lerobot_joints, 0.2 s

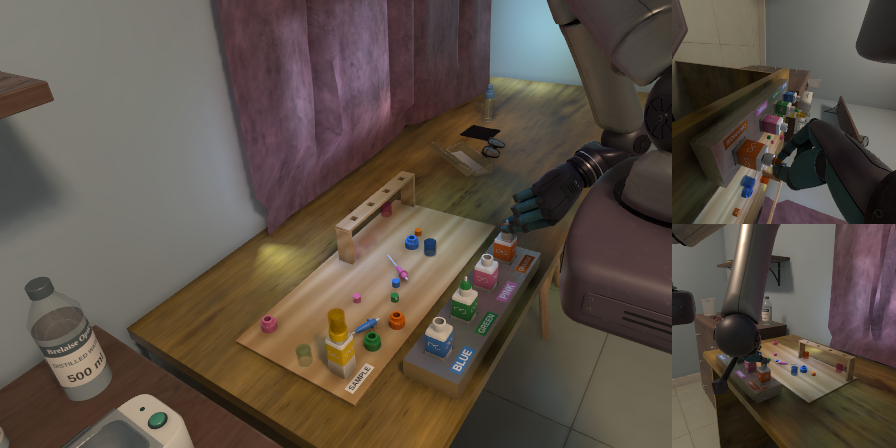R joints 44 66 -28 117 -108 -87 -75, 300 -163 112, 80 16 -58, -19 98 1, 0, tips 16 36 125, 16 58 126, 7 44 67, -10 41 60, -21 40 54. Torso joints 762. Base. Camera 61 619 635, 53 -65 -54, -81 -58 -9
{"j1.pos": 43.9, "j2.pos": 66.1, "j3.pos": -28.4, "j4.pos": 117.0, "j5.pos": -107.7, "j6.pos": -87.4, "j7.pos": -75.3, "grip.pos": 0, "thumb_x.pos": 15.8, "thumb_y.pos": 35.8, "thumb_z.pos": 125.0, "index_x.pos": 16.2, "index_y.pos": 57.5, "index_z.pos": 126.3, "middle_x.pos": 6.8, "middle_y.pos": 44.3, "middle_z.pos": 67.4, "ring_x.pos": -10.3, "ring_y.pos": 41.3, "ring_z.pos": 59.8, "little_x.pos": -21.3, "little_y.pos": 40.1, "little_z.pos": 54.1, "t1.pos": 761.6, "forward.pos": 0.0, "left.pos": 0.0, "turn_left.pos": 0.0}

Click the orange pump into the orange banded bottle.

{"j1.pos": 43.9, "j2.pos": 66.6, "j3.pos": -28.2, "j4.pos": 116.8, "j5.pos": -107.5, "j6.pos": -87.1, "j7.pos": -75.5, "grip.pos": 0, "thumb_x.pos": 16.6, "thumb_y.pos": 42.4, "thumb_z.pos": 123.1, "index_x.pos": 17.3, "index_y.pos": 50.6, "index_z.pos": 123.4, "middle_x.pos": 6.8, "middle_y.pos": 44.3, "middle_z.pos": 67.1, "ring_x.pos": -10.4, "ring_y.pos": 41.2, "ring_z.pos": 59.7, "little_x.pos": -20.7, "little_y.pos": 40.2, "little_z.pos": 54.3, "t1.pos": 761.6, "forward.pos": 0.0, "left.pos": 0.0, "turn_left.pos": 0.0}
